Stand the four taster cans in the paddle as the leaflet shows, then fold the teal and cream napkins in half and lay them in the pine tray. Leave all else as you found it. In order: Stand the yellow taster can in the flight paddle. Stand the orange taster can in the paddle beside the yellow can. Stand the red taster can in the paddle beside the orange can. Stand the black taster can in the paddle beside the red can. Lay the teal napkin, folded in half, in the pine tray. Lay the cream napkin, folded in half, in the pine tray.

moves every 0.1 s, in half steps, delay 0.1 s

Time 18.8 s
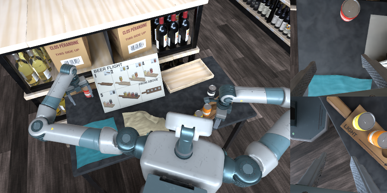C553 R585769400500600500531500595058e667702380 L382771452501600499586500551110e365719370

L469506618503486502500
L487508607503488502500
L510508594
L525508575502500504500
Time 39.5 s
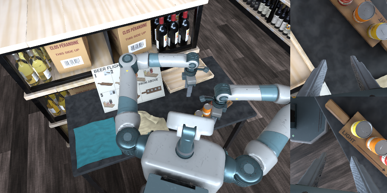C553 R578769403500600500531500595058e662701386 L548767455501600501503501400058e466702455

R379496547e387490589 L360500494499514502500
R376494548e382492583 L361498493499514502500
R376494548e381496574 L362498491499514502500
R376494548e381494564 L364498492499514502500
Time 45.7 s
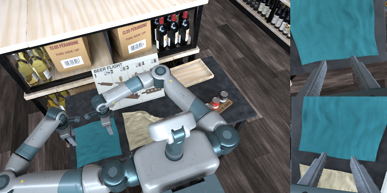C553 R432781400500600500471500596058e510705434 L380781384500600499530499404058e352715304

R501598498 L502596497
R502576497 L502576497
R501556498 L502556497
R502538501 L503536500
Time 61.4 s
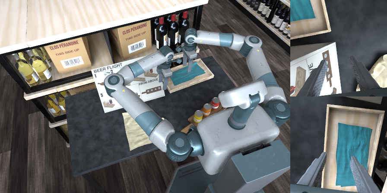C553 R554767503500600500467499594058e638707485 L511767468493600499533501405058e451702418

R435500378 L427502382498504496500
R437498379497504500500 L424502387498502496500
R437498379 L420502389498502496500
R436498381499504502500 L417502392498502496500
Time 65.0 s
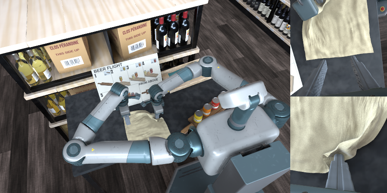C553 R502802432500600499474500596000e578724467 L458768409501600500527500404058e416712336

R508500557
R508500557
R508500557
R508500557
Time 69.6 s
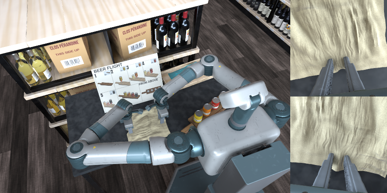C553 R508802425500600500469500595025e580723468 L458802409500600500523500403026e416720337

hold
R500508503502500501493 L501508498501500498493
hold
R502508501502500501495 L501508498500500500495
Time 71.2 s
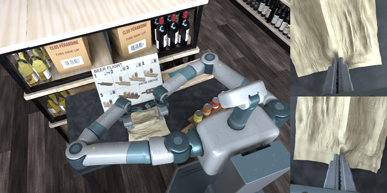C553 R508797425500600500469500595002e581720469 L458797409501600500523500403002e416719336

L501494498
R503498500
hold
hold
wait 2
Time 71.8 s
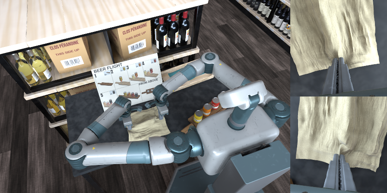C553 R508796425500600500469500595002e581719469 L458796409501600500523500403002e416718336

hold
R503486500 L501486498
R504468498 L501468498502498501500
R504436498 L501436498502496501500
R504410498 L501410498500494500500
R507388501 L502390501500492500500
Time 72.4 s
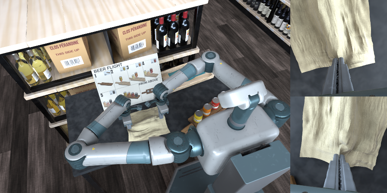C553 R508791425500600500469500595002e581716469 L458791409501600500524500403002e416717335

R513382505 L506382505500492500500
R531388519 L524390519500492500500e500464538
R548406535 L544404535497494500500
R572434557e575458534 L568434553497494500500
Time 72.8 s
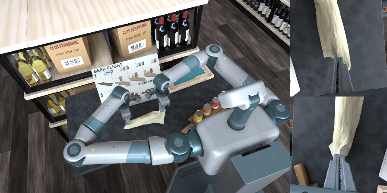C553 R510772426499600500469500595002e583705470 L459772410501600501529501404002e416713336

R587462571 L585460567
R596482578 L594482574
R598494579500498500500 L598492576500498500500
R599498578 L598496576
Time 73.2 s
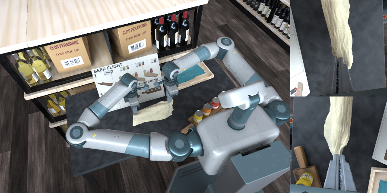C553 R523763438499600500469500595002e599699477 L472763421501600500531499405002e418707356

R598500579500498497500 L599498575
R600500581500498497500 L600500576502498501500e547484631
R600500581 L600500576e554484626
R600500581501498498500 L599500578501496498500e562486622
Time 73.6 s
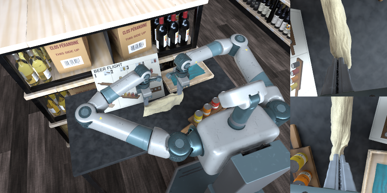C553 R539763451499600500468500595002e619701482 L488763434501600500532499405002e424704379

R599500578501498498500 L599498578e565490615
R598500579501498498500 L599498578501498498500e570492611
R598500579501498498500 L599500578e576496608
R600498581501498498500 L599500578502498501500e581496604
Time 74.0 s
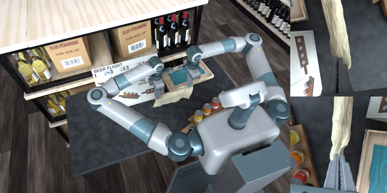C553 R556764465500600500467500594002e639703484 L505763447501600500533499406002e435701399

R600498581501498498500 L599500578e586496598
R600500581 L598500576e591494592
R597500581501498498500 L596502578501498498500
R595500582 L595502580501498498500
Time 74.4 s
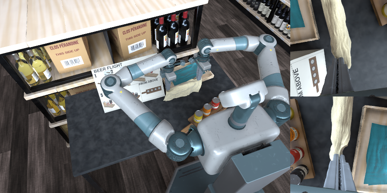C553 R573764480500600500466500594002e658705482 L522763461500600499534499406002e450700417

R590502583 L591502582
R576508585501498498500 L576508585502498501500
R559512587 L556514587
R533520584 L530522585500498503500
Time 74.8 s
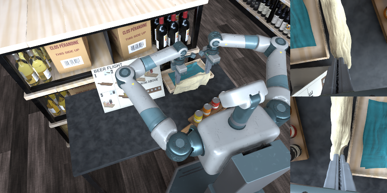C553 R589765494500600500465500594002e672707479 L538763475501600499535499406002e466700430

R510524581e492512504 L507526582500498503500
R491528577e471514511 L487530579501500506500
R480530574503500500500e459510514 L475532574501500506500
R473534567e449518516 L471538569501500506500
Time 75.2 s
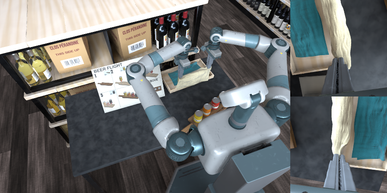C553 R593769509500600500464500593002e672709479 L542767490499600498536499407002e477702436

R474536566e450522515 L469540565501500506500
R473538560e452526513 L470542561499500507500
R475542554e453526511 L471544556499500507500
R478546551e451524510 L474546553499500507500
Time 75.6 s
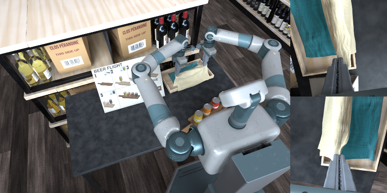C553 R588775521500600500464500593002e664712482 L538774501496600497536499407002e484706440

R479546550 L475546551499500507500
R479546550 L477548548499500507500
R480548545 L477548546499500507500
R482546542 L481546541501500506500
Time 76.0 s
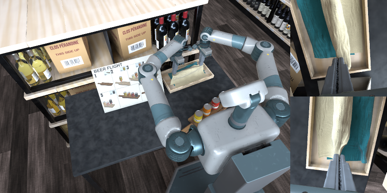C553 R585784530500600500464500593002e656716483 L534782511492600495536499407002e492711443

R483542538 L482544536501500506500
R484540533 L483542535
R485538532 L485540532
R486534527 L486536527
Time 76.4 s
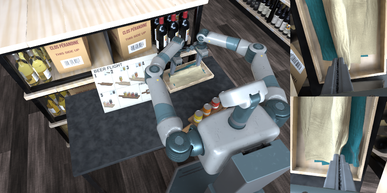C553 R582792538500600500464500593002e649721484 L532790518489599495536499407002e501717445

R490528523 L488528521
R492518514 L493518512
hold
hold
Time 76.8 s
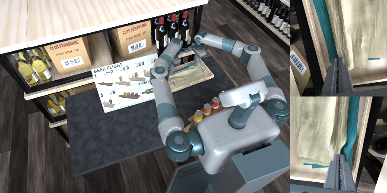C553 R580798542500600500464500593002e643723485 L530796523488599495536499407002e507721446

hold
hold
hold
R498498496 L497498495
L495498493
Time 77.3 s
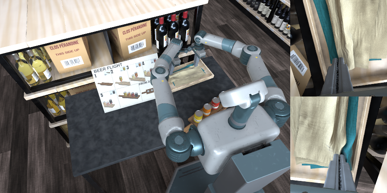C553 R580798543500600500464500593002e643724485 L530797523488599495536500407002e508721446

hold
R498498496
L497498495499500502500
hold
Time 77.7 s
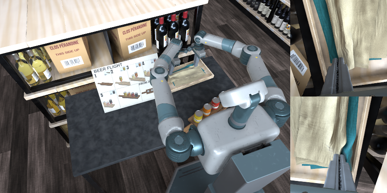C553 R580798542500600500464500593002e643724485 L529797523488599495536500407002e507721446

hold
R500496497500500500500
L499496494
R501490493 L499490492
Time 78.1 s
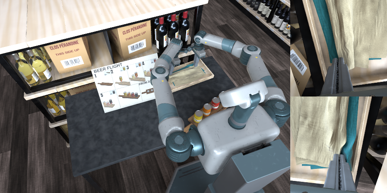C553 R580798542500600500464500593002e643724485 L529797523488599495536500407002e508721446

R501478488 L501480486501500498500e487486497
R506458479 L504462475
R509440469500498500500 L508444463502500497500
R512428459 L513432454502498494500
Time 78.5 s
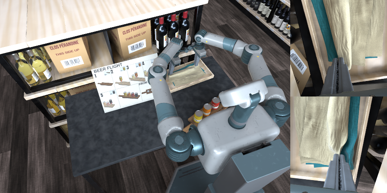C553 R580794541500600500464500593002e645722485 L530793521488599495536500407002e504718446

R515422451 L515426448502498494500
R519420444 L518424441502500491500
R523420434 L522422433502500491500e440458479
R527424427 L526424424503500490500e437454473
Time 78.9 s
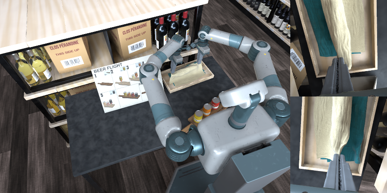C553 R583781532500600501463499593002e653716484 L533781512492600497537501407002e493711443

R530428419 L530428417503500490500
R533438412 L532438411503500490500
R537448407 L534448408502500491500
R537460404e556480483 L537458404
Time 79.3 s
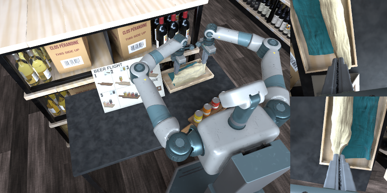C553 R588769519499600501463499593002e663710482 L538769499497600500537501407002e481704438

R537468404e555482482 L537468404498500496500
R530476419 L530476419498500496500
R523484439 L523484439
R514492463 L511492463
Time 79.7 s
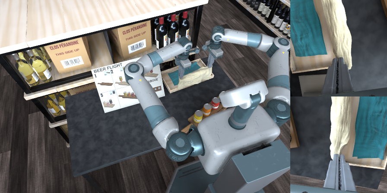C553 R594764504499600501463499593002e674707478 L544764484500600501537501407002e475700435

R505496481 L505496481
hold
hold
hold
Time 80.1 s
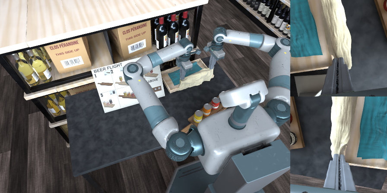C553 R595764501500600500463500593002e676707477 L545763481500600500537500407002e474699434

hold
hold
hold
hold
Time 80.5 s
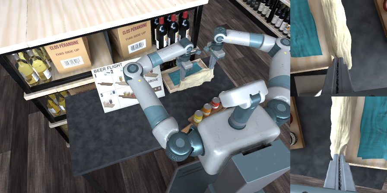C553 R595763501500600500463500593002e676707477 L545763481501600500537500407002e474700434

hold
hold
hold
hold
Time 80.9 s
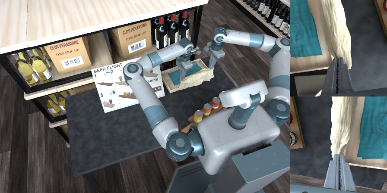C553 R595764501500600500463500593002e676707477 L545763481501600500537500407002e474700434

hold
hold
hold
hold
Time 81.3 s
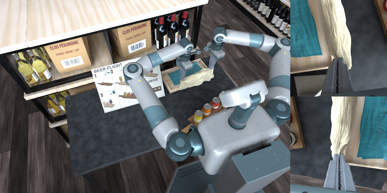C553 R595764501500600500463500593002e676707477 L545763481501600500537500407002e474700434

R501498496 L499498494504500501500
R501498493 L501498493509500502500
R504498488 L503500487516500505500
R506498482 L504500482523500510500
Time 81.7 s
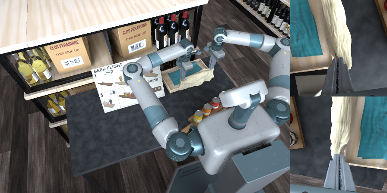C553 R595764501500600500463500593002e677707477 L545763481500600503537503407002e473699434

R509498479 L506502477530500513500
R510498475 L507500475533500513500
R510498475 L507500475536500513500
R510498475 L507498475536500513500
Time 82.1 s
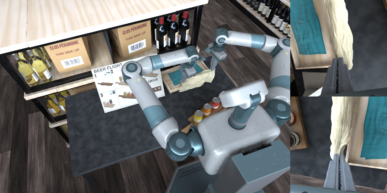C553 R597764497500600500463500593002e679707476 L547764477493598521536522409002e472696433

R509500476 L507500475535500514500e518476504
R510500477 L507498475535500514500
R510500477 L509498476535500514500
R510498477 L507498478530498513500
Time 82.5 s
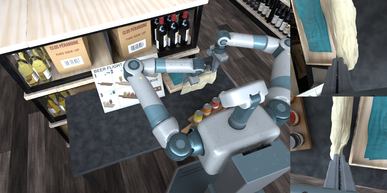C553 R599764494500600500463500593002e681707475 L548764473485590541533544416002e475692433

R506498482 L505498481523498510500
R503498487 L501498486515500507500
L499498492509500505500
R499498494
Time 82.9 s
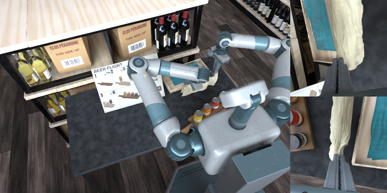C553 R600764491499600500463500593002e682707475 L549764471480583553531556423002e480690435

L498498496
hold
hold
hold
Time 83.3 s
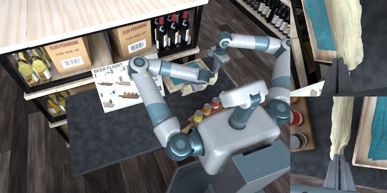C553 R600764491500600500463500593002e683707475 L549764471480582554531557424002e481690435

hold
hold
hold
hold
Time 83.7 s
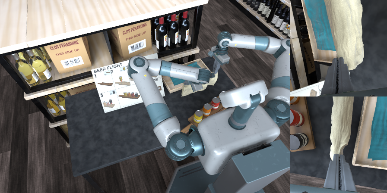C553 R600764491500600500463500593002e683707475 L549764471480582554531557424002e480690435

hold
hold
hold
hold
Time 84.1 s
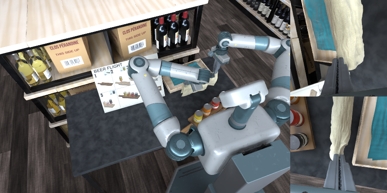C553 R600764491500600500463500593002e683707475 L549764471480582554531557424002e480690435

hold
hold
hold
hold
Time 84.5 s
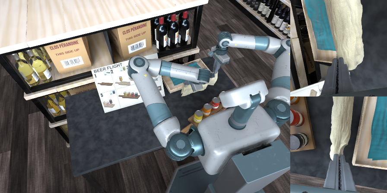C553 R600764491500600500463500593002e683707475 L549764471480582554531557424002e480690435

hold
R497506508 L495506506
R492514517 L489516517
R488524531 L484526530
R482530542 L478532541
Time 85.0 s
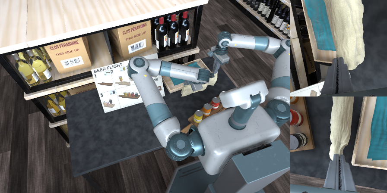C553 R599765492500600500463500593002e682708475 L549765472480582554530557424002e480691435

R479530550 L476532547
R478528554 L475530551
R477524556 L475526554
R476522557e460508515 L474524556499500502500
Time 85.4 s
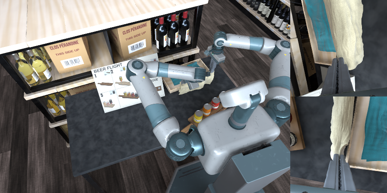C553 R596770500500600499463501593002e678711477 L546770480480582553531557424002e477696435

R476522557e460508515 L474524556498500503500e494518501
R476524560e458508515 L473524557496500505500e500514503
R476524560 L473524557493500505500e503516505
R475526561 L474526559492500507500e511516509
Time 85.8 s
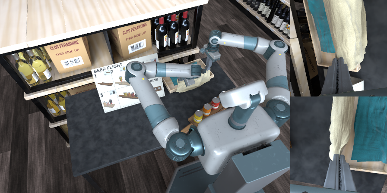C553 R592775510500600499463501593002e671712479 L542775490478583552530556423002e476699435

R476526560 L474528559488500506500
R475528561 L472528559485498506500
R475530561 L472532559476498501500
R475532561 L472534559470498497500
